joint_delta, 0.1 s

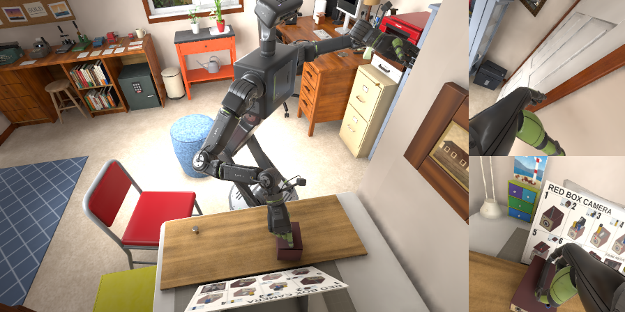R joints -11 50 15 113 23 -73 71, 429 -489 128, 26 13 -96, 57 -82 4, 35, tips 15 14 124, 15 83 125, 7 45 63, -10 42 56, -22 42 51. L joints 98 46 -65 122 -136 86 -20, 539 124 552, 73 -65 -20, -60 -75 26, 96, tips 15 12 123, 21 -106 124, 4 -106 125, -13 -107 122, -28 -104 102. Torso joints 464. Base. Camera 578 -901 939, -48 53 -69, 79 61 -8

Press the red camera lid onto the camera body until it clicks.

R513505486491504488497485t500519497i502480498m500500500r500500500l501499500 L500500500501500500500500 B500500500
